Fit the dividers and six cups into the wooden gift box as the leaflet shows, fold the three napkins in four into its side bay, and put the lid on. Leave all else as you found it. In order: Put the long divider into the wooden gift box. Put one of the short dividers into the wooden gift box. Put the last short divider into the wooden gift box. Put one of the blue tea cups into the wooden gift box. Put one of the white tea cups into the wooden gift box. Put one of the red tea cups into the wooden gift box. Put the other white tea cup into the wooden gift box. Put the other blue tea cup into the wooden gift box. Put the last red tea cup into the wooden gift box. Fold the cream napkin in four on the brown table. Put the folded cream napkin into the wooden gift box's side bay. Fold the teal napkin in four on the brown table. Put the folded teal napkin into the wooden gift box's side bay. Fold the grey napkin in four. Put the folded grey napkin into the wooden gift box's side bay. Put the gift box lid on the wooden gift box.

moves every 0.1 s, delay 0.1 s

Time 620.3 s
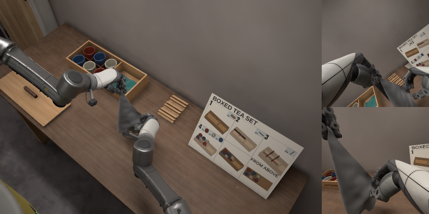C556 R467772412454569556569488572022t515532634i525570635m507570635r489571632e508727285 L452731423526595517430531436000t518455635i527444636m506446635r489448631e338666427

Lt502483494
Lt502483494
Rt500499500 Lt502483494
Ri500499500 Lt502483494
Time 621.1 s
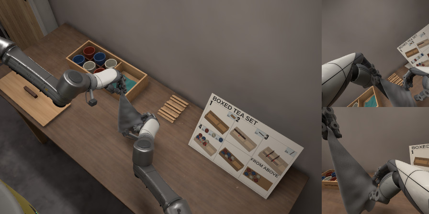C556 R467772412454569556569488572034t514525634i525576635m507576635r488577632e508727285 L452731423526595517430531436000t518455635i527444636m506446635r489448631e338666427

Lt502483494
Lt502483494
R500497499t500497500i500503500m500503500r500503500 Lt502483494
R501495497t499494500i500506500m500507500r500507500 Lt502483494
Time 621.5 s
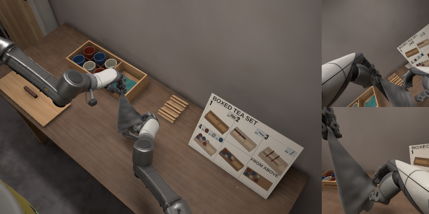C556 R467772412454569556569488572037t514524634i525577635m507577636r488578632e508727285 L452731423526595517430531436000t518455635i527443636m506446635r489448631e338666427

R503492494t499493500i500506500 Lt502484494
R505489491i500504500 Lt502484494
R507488489 Lt502483494
R508490488 Lt502483494
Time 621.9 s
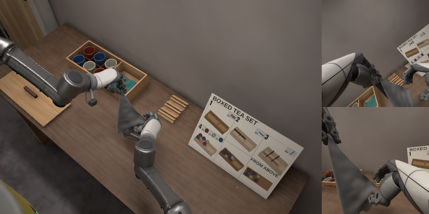C556 R470767408454569556569487571049t513518634i525583635m507583636r488584632e509723281 L452731423526595517430531436000t518455635i527444636m506446635r489448631e338666427

R508494487 Lt502483494
R508500486502501502500e501503484 Lt502483494
R508505484503502503500 Lt502483494
R507509483503502503500 Lt502483494
